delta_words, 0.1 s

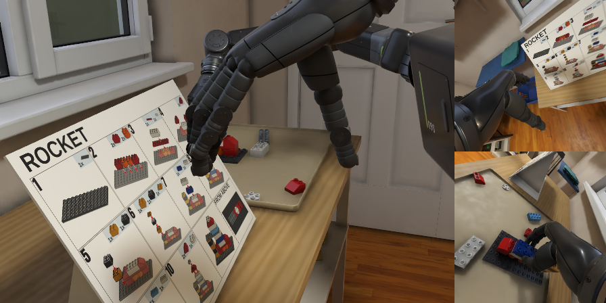R -47 326 1148, 2 100 -1, -33 0 -94, 25, tips 15 25 124, 24 65 126, 6 65 125, -10 43 56, -22 42 51. L 37 127 364, 0 100 0, 100 0 -10, 96, tips 15 12 123, 21 -106 124, 4 -106 125, -13 -107 122, -28 -104 102. Base. Camera 406, -1 32 95, 100 3 0

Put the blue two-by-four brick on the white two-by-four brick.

R left 1 down 1 near 3 tipaway 0 close 15t504533487i498482493m500486493r500499500l500500500 L right 0
